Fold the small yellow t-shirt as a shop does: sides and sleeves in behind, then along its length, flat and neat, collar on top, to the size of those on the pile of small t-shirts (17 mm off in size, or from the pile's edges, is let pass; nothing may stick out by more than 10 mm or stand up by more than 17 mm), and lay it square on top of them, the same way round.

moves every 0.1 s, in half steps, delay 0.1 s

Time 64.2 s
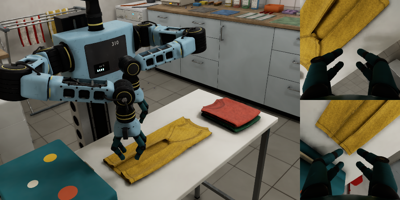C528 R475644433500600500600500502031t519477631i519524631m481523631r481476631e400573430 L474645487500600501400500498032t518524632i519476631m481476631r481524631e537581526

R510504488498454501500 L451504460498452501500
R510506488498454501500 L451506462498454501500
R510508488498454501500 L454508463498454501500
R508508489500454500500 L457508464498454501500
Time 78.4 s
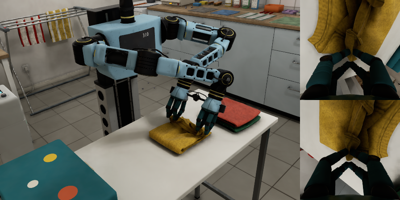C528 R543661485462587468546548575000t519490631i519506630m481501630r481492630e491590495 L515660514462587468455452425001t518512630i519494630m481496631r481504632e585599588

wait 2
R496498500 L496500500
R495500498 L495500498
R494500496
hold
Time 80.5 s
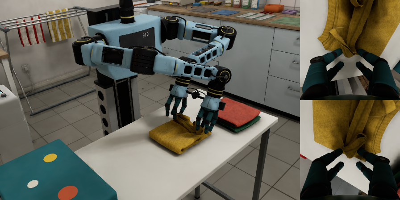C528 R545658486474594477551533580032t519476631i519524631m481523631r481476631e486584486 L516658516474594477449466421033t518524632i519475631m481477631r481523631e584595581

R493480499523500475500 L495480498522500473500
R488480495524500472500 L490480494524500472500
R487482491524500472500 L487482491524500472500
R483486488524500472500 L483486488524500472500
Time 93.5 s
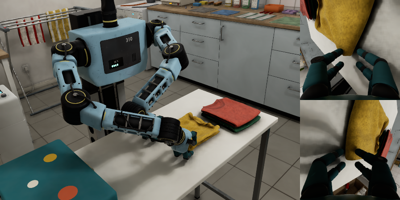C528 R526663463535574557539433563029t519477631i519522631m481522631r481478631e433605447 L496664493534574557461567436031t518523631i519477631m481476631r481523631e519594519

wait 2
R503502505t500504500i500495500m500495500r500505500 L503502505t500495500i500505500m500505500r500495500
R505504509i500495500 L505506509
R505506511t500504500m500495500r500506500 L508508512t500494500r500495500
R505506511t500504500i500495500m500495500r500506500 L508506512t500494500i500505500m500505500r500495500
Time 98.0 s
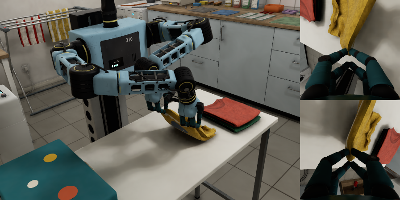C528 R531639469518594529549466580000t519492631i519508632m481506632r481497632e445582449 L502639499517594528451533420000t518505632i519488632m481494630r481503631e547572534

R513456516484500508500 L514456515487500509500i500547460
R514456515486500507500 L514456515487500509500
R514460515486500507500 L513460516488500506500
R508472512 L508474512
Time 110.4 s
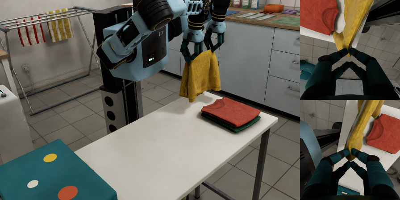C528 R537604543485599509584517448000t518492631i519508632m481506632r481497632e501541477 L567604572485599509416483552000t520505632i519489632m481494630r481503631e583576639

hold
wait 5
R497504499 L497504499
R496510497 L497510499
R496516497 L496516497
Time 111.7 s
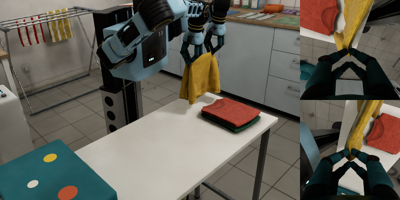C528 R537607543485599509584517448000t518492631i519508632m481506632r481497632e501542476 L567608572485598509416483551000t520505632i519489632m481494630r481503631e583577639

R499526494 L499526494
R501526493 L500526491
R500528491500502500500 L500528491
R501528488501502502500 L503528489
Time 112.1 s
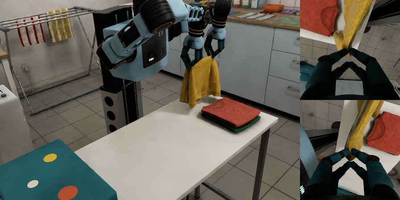C528 R538612542485599509584517448000t518492631i519508632m481506632r481497632e502544475 L568612571485598509417482552000t520505632i519489632m481494630r481503631e583579639

R503528487 L504526487502502499500
R504524487 L506524486503502501500
R508522485503500501500 L508520485
R510516484 L510516484501500502500
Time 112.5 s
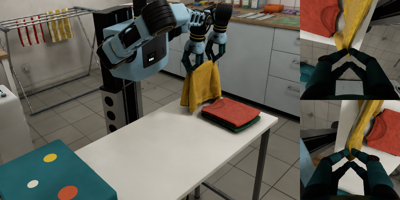C528 R539616540484598510583518447000t518492631i519508632m481506632r481497632e503546474 L569617569485598510417481553000t520505632i519489632m481494630r481503631e584580637

R510512484503500501500 L512510483501500502500
R510508484501500502500e501504497 L512506483
R510506484 L510504484501500502500
R510504484501500502500 L511504486
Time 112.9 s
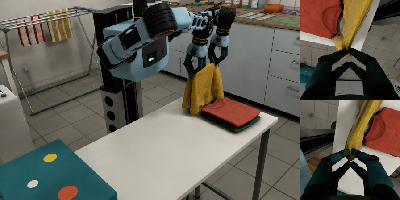C528 R541619537483598511583520448000t518492631i519508632m481506632r481497632e504548473 L571619566483598511417480553000t520505632i519489632m481494630r481503631e585581634

R509502487 L509502487
R505500488 L506500490
hold
hold
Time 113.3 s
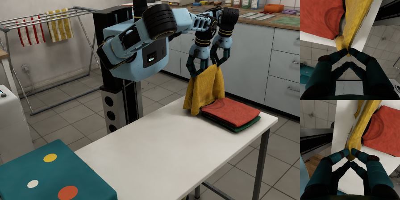C528 R542619535483598511583521448000t518492631i519508632m481506632r481497632e504548472 L573619564483598511417479553000t520505632i519489632m481494630r481503631e586581632

hold
hold
hold
B501500500
B509498500
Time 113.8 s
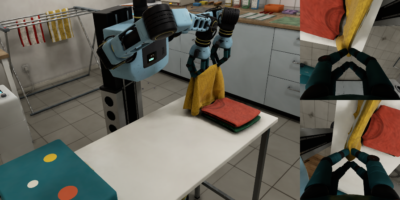C528 R543619535483598511583520448000t518492631i519508632m481506632r481497632e504548472 L573619564483598511417480553000t520505632i519489632m481494630r481503631e586581632

B520494500
B528492500
B526492500
B515496500
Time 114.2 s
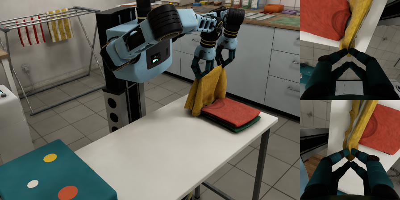C528 R550619527483598511583521448000t518492631i519508632m481506632r481497632e510548464 L580619556483598511418479553000t520505632i519489632m481494630r481503631e593581624

hold
hold
hold
hold
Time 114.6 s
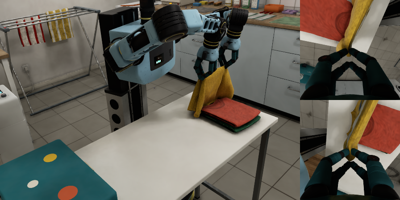C528 R549619528483598511583520448000t518492631i519508632m481506632r481497632e511548464 L579619557483598511417480553000t520505632i519489632m481494630r481503631e593581625

hold
hold
hold
hold
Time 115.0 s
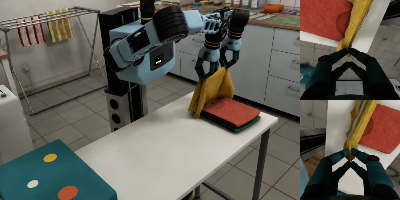C528 R550619526483598511583521448000t518492631i519508632m481506632r481497632e511548464 L581619556483598511417479553000t520505632i519489632m481494630r481503631e593581624

hold
hold
hold
hold
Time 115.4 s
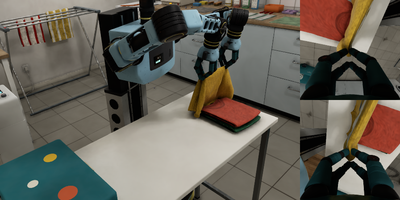C528 R550619527483598511583520448000t518492631i519508632m481506632r481497632e511548464 L580619556483598511417480553000t520505632i519489632m481494630r481503631e593581624

hold
hold
R497500499
hold
hold
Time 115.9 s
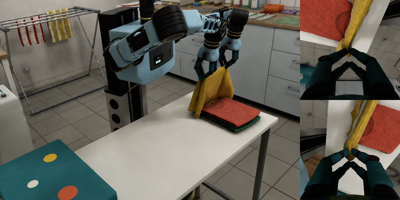C528 R550619527483598511583520448000t518492631i519508632m481506632r481497632e511548464 L580619556483598511417480553000t520505632i519489632m481494630r481503631e593581624

hold
R496492500 L496492500
R495484503 L495484503
R493474504 L493474504
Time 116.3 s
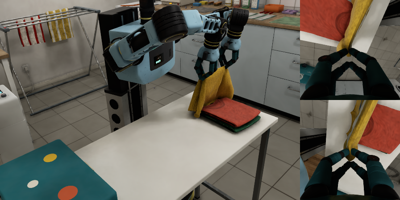C528 R550618527483598511583520448000t518492631i519508632m481506632r481497632e511548464 L580618556483598511417480553000t520505632i519489632m481494630r481503631e593581624

R492468506 L493468504
R490466507 L492466506
R488466508 L490466507
R488468508 L489468510
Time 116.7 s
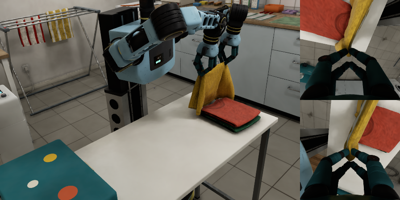C528 R549613528483598511583520448000t518492631i519508632m481506632r481497632e510546464 L579613557483598511417480553000t520505632i519489632m481494630r481503631e593580624

R490472507 L490472507
hold
R495490503 L495490503
hold
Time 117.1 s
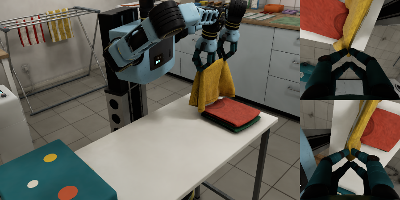C528 R548610529483598511583520448000t518492631i519508632m481506632r481497632e509545464 L578610558483598511417480553000t520505632i519489632m481494630r481503631e593578624

hold
hold
hold
B498501500
B491503500
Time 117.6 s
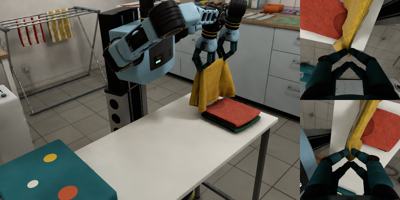C528 R548610529483598511583520448000t518492631i519508632m481506632r481497632e509545465 L578610558483598511417480553000t520505632i519489632m481494630r481503631e593578625

B479506500
B466509500
B455512500
B447515500
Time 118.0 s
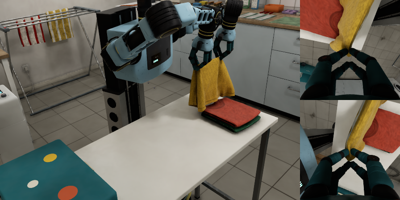C528 R541610537483598511583521448000t518492631i519508632m481506632r481497632e500545475 L572610566483598511417479553000t520505632i519489632m481494630r481503631e584578635

B441517500
B438518500
B438518500
B440517500
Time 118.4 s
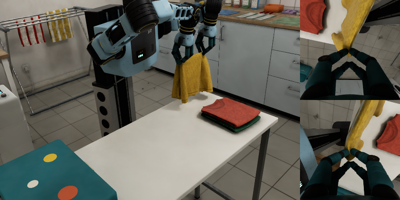C528 R524610557483598511583520448000t518492631i519508632m481506632r481497632e483545495 L554610586483598511417480553000t520505632i519489632m481494630r481503631e567578655

B445515500
B453513500
L500500496 B463511500
B474507500
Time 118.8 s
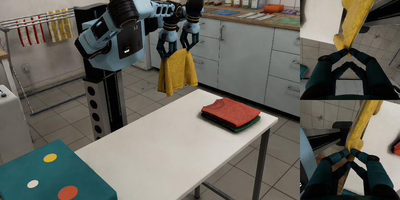C528 R508609575483598511583520448000t518492631i519508632m481506632r481497632e469545511 L539609604483598511417480553000t520505632i519489632m481494630r481503631e553578671

B487503500
hold
hold
hold
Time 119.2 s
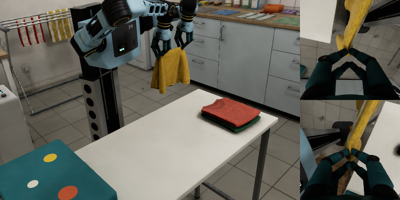C528 R506610578483598511583521448000t518492631i519508632m481506632r481497632e467545513 L536610607483598511417480553000t520505632i519489632m481494630r481503631e551578673

hold
hold
hold
hold
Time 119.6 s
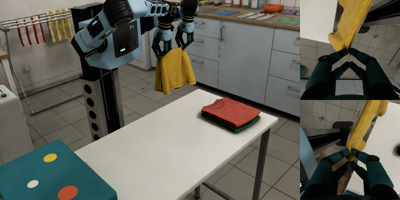C528 R506610578483598511583520448000t518492631i519508632m481506632r481497632e467545513 L536610607483598511417480553000t520505632i519489632m481494630r481503631e551578674

hold
hold
hold
hold
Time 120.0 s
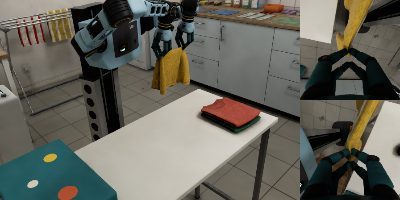C528 R506610578483598511583521448000t518492631i519508632m481506632r481497632e467545513 L536610607483598511417480553000t520505632i519489632m481494630r481503631e551578673

hold
hold
hold
hold
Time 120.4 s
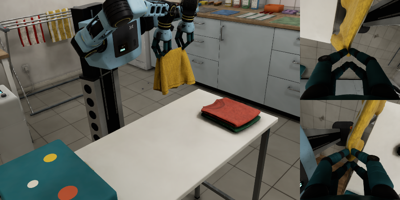C528 R506610578483598511583520448000t518492631i519508632m481506632r481497632e467545513 L536610607483598511417480553000t520505632i519489632m481494630r481503631e551578673

hold
hold
hold
hold
